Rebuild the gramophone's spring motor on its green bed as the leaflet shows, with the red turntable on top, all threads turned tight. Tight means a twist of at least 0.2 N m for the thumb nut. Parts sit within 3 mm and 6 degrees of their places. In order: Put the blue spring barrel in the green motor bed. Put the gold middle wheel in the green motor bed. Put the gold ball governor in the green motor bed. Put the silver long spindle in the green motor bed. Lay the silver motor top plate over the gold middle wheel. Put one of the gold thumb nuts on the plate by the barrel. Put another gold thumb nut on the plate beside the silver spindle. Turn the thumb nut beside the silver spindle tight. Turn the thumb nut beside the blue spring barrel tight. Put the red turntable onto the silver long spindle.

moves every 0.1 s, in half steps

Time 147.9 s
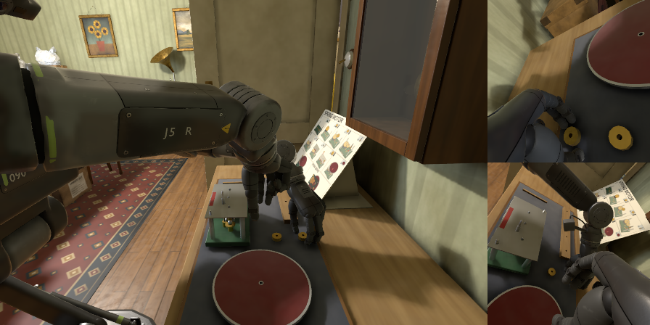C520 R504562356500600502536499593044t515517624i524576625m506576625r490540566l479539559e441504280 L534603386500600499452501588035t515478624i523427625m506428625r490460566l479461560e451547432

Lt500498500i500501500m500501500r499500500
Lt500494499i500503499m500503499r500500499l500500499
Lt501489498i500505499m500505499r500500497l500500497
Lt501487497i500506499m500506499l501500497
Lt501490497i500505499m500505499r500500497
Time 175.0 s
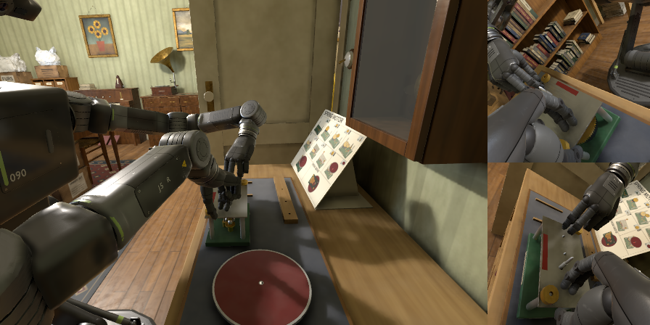C520 R479580384502600504545495589026t515526624i523567625m507567625r490540566l479539559e443540285 L490580426498600496546504589027t515474624i524432625m506432625r490459566l478461559e435545477

R440498538i500501500m500501500 L556496458e548482434
R428498526 L566498468e550476426
R436500508t508505500 L556498486t494495499
R464498486t504505500 L532496512t498496499
R500498466t501501500 L494496534t500499500
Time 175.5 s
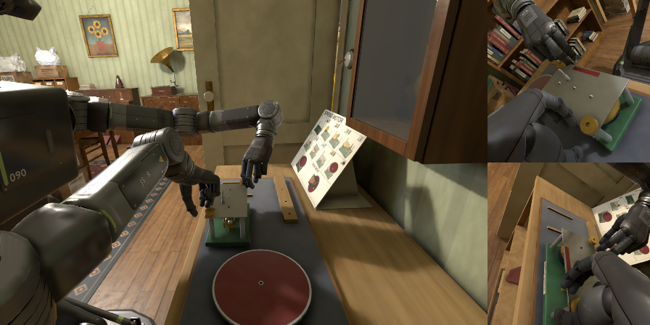C520 R467580387502600504545495589027t516526624i523567625m506567625r490540566l479539559e443541286 L502580423497600496546505589027t515475624i524432625m506432625r490459566l478461559e445540464

R530498458 L462498542
R558498458e492486476 L438500540
R572500466m499495499 L428500532
R562500484m499490498 L440500512i500506499
R536500508i498492499m500497500 L466498490i500501500m500506499
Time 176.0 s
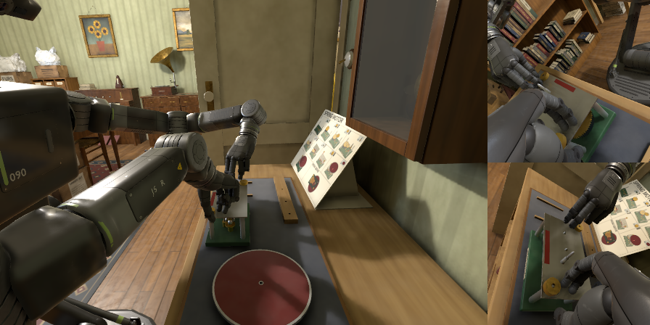C520 R480580380502600504545495589027t515526624i524568625m506567625r490540566l479539559e442540282 L489580430499600496546504589027t515474624i524432625m506431625r490459566l478461559e435545478

R498496532i500498500m499500500 L510498474m500501500
R464498540m500501500 L544498474
R438498538i500501500m500501500 L540496482
R430498526 L516496492
R436496510t506505500
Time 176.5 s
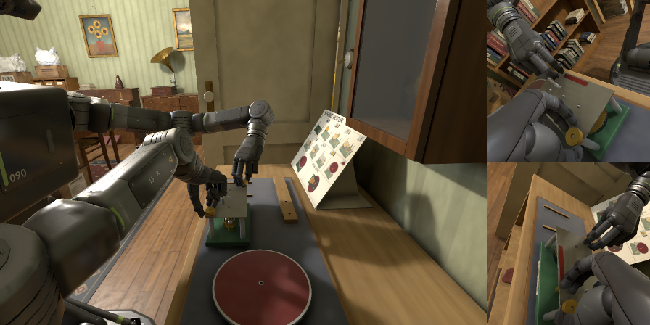C520 R470580388502600504545495589029t514524624i523568625m506568625r490540566l479539559e444541287 L496580426498600496546504589027t515474624i524432626m506432625r490459566l478461559e440544471

R462496490t503504500
R512500476t500501500
R548500474
R544498482
hold
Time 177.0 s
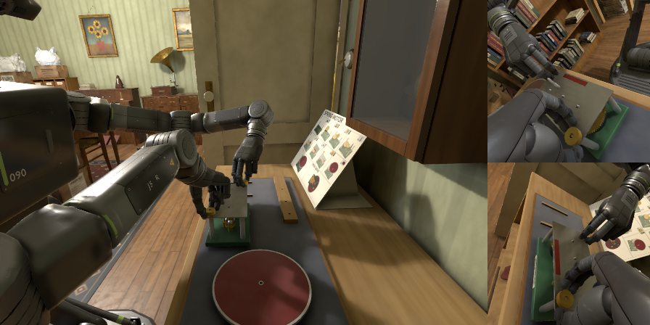C520 R474580384502600504545495589027t515526624i523568625m506568625r490540566l479539559e443541285 L496580426498600496546504589027t515474624i524432626m506432625r490459566l478461559e440544471

R500498498
hold
hold
R480498508e504494504
R466498512
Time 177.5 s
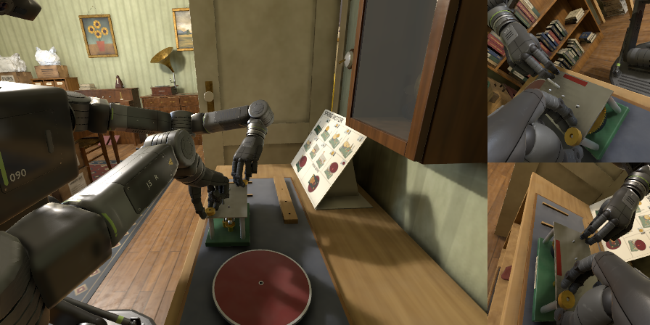C520 R473580385502600504545495589027t515526624i523568625m506568625r490540566l479539559e443540285 L495580426498600496546504589027t515474624i524432626m506432625r490459566l478461559e440544472

R476496494
R504496470
R540498460 L498498498
R562500466m499494499
R560500484m499491498
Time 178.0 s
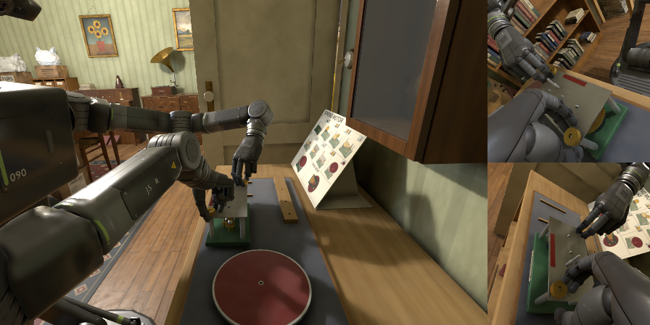C520 R478580380502600504545495589029t515526624i524571626m506568626r490540566l479539559e442540282 L495580426498600496546504589027t515474624i524432626m506432625r490459566l478461559e440544472

R536498508i499493499m500497499
R496496532i500498500m500500499
R464496542m500501500
R438498538
R430498526
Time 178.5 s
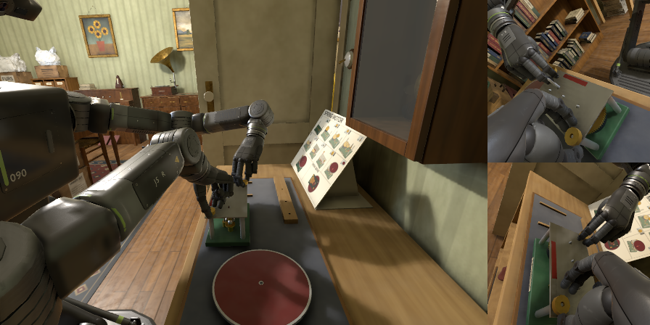C520 R473580387502600504545496589032t509521625i524568625m506568625r490540566l479539559e444540287 L496580426498600496546504589027t515474624i524432626m506432625r490459566l478461559e440544472

R434498510t508504500e498500498
R464498488
R512498476t501501500
R546500474
R544498482
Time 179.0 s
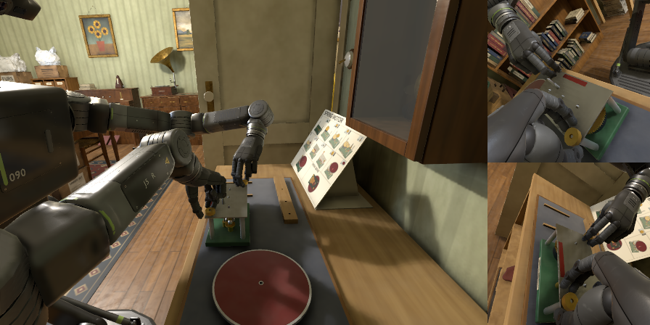C520 R473580384502600504545495589027t516526625i524568625m506568625r490540566l479539559e443540285 L495580426498600496546504589027t515474624i524432626m506432625r490459566l478461559e440544471

hold
hold
hold
hold
R500482496504504502500t499498500i500502500m500502500 L498480502496494504500t500502500i500498500m500498500
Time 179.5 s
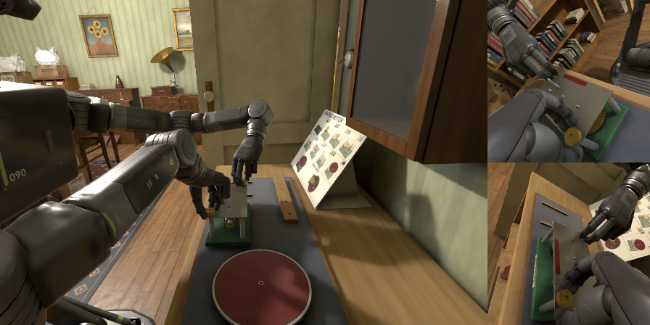C520 R474580384502600504545495589027t516526625i524568625m506568625r490540566l479539559e443540284 L495580426498600496546504589027t515475624i524432626m506432625r490459566l478461559e440544472

R500466494508508504500 L500462504494486510500
R498458490514514506500 L500456508490478516500
R496466486518516510500 L500466510488474520500
R496470484522520512500 L500472514486470524500
R496472484524520514500 L500474514486470524500
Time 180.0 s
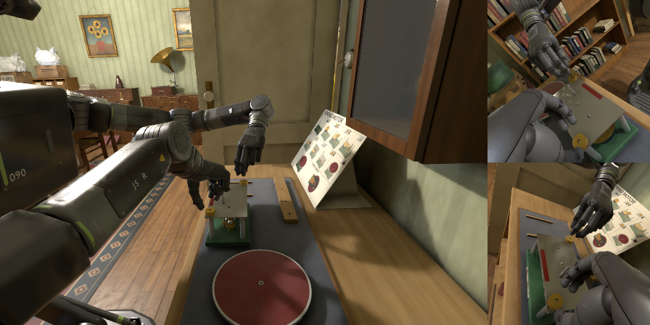C520 R474571382496598519558487581031t515524625i524569625m506570625r490540566l479539559e440540279 L495571428484597484524520595031t515476625i524430626m506430625r490459566l478461559e439542473

R496472484524520514500 L500474514486470524500
R496474484522518512500 L500474512488472522500e492496512
R496484490514512508500 L498482506492482514500
hold
hold
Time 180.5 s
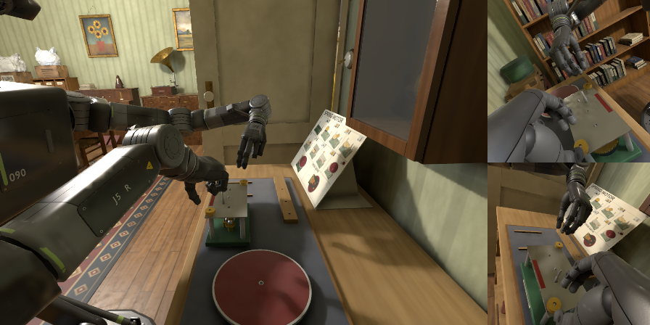C520 R473567380492594532567482572031t515524625i524569625m506570625r490540566l479539559e436542274 L495567430475593474506528596031t515476625i524430626m506430625r490459566l478461559e438542475

hold
R498498498 Lt500501500i499498500m500501499
Lt500508501i498490502m499509494
Lt500521502i496477502m499522478
Lt500530500i495470499m500522463
Lt500528497i494475496m500516459
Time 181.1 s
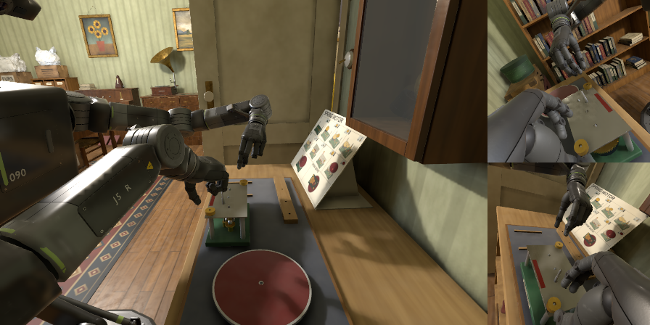C520 R473567380492594532567482572031t515524625i524569625m506570625r490540566l479539559e436542274 L495567430475593474506528596051t515495626i520408628m505451603r490459566l478461559e438542475

hold
Li497495498m501501488
Lm500500495
hold
Rt500499500i500502501m500499500 Lt501500500
Rt500492501i499511502m499492496
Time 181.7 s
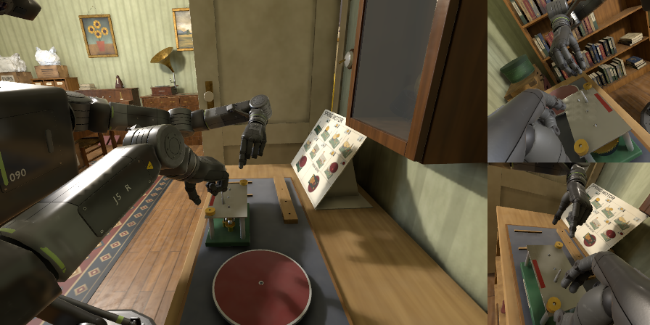C520 R473567380492594532567482572031t515524625i524570626m506570625r490540566l479539559e436542274 L495567430475593474506528596072t515512623i515394624m506456574r490459566l478461559e438542475

Rt500479502i496523502m499481479
Rt500470499i494529498m500475460
Rt501472497i493525496m500484458
Ri495514496m501495475
Rm501498490
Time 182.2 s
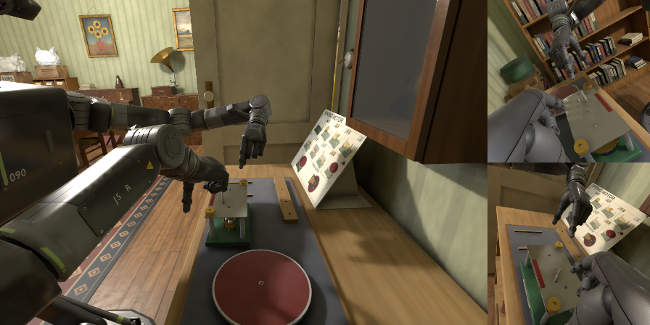C520 R473567380492594532567482572070t515490624i516605624m506544579r490540566l479539559e436542274 L495567430475593474506528596071t515512623i515394624m506456574r490459566l478461559e438542475

Rm500499495
hold
hold
R498502498510508504500t500502501i500498501 L498502500494486510500t500498501i500502501
R498506496520516508500i500495502 L500506502488476518500t500495501
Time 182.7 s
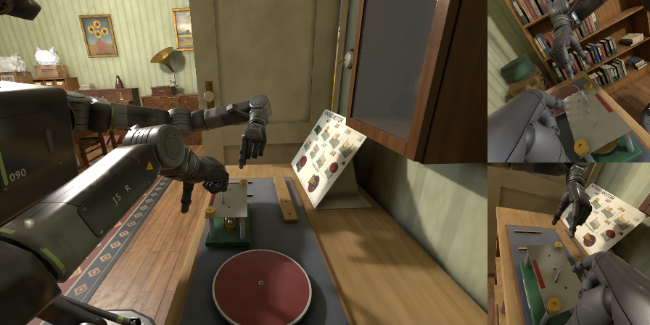C520 R473567380491594534568481571071t515488623i515605624m506543574r490540566l479539559e436543273 L495567430474592472503530595071t515512623i515395624m506456574r490459566l478461559e437543475

R498508496524520510500t500504501 L500510504484470524500t500493502
R498508496524520510500i500492502 L500506500484470524500t500490502i500505501m500500498r500500499l501500499
R498510496524522512500t500507502i500489502m501500498r500500498l500501499e474530482 L498508502484468524500t500497501m501500500r500501500l501500500
R498510496526522512500t500505501i500498500m501500500r499500500l500500501 L498508502484470522500t500498501i500503501
R498508496526520512500i500500499l500500501 L498510502484470522500t500503499i499497499m500500501l500500501
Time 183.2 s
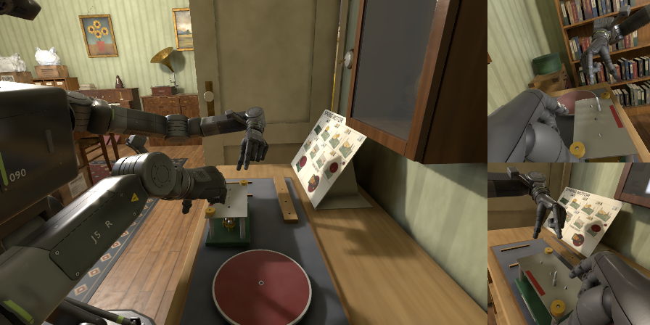C520 R473570380491583555582475552058t515496625i515593627m506543573r490540565l478539559e429551269 L495570430466581452471539587058t515504625i516405627m507456574r490460566l479461559e432549480

R498510496524520510500i500500499m500500501r500500501 L500510502484470524500t500500499i500498499
R498510496524520510500t500501499 L498510502484470524500
R498512496524522512500t499502499i499496499 L498510502484468524500t500497500i500502499
R498510496526520512500t499503500i499497500 L496508500484468524500t500496500i500503499e462518526
R496510496526520510500t500504500i500496500 L496508500484470524500t500496500i500503498
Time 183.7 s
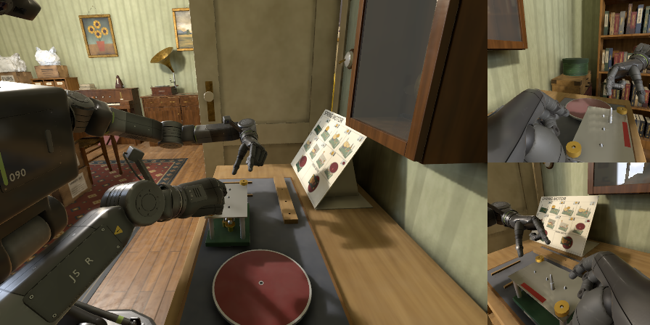C520 R473572380495569572592475531054t515498624i515591625m506543574r490540566l478539560e421562267 L495572430466565432441541570054t515502625i515408627m506456574r490460566l479461560e423555485

R496510496524520510500t500505500i500497500 L496508502484470524500t500496500i500493498
R496512498524522512500t500506500i500496500 L496512502484470524500t500496500i500488498
R498510500524522512500i500496500 L498510502484470522500t500496500
R496510500526520510500t500504500i500495500 L496510500484470522500t500496500
R496510498526520510500t500504500i500496500 L496508500484470524500t500496500
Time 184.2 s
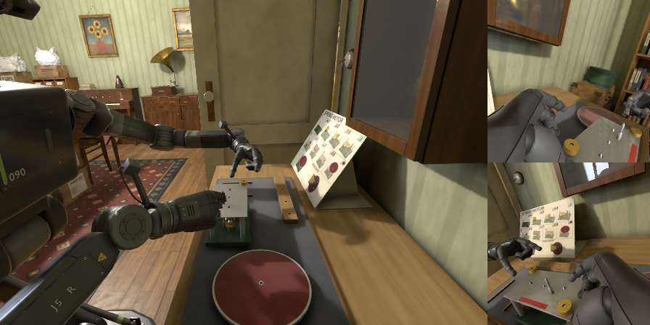C520 R473574380503552586597479509044t515505625i515585625m506543574r490540566l478539560e410576271 L495574430474548416418534546053t515496625i515398625m506456574r490460566l479461560e413560490

R496512498524520510500i500495500 L494510498484470524500
R496512498524522512500t500504500i500496500 L496510500484468524500t500497500
R496510498524520512500t500506500i500495500 L496508500484470524500t500494500e456514516
R496510498526520512500t500500499i500498500 L494508500484470524500t500501500i500504501e456512514
R498510500524520510500t500505500i500494500m500500499r500500499l501500499 L494510498484470522500t500497500i500509502m500500499r500499499l500500499e458512512
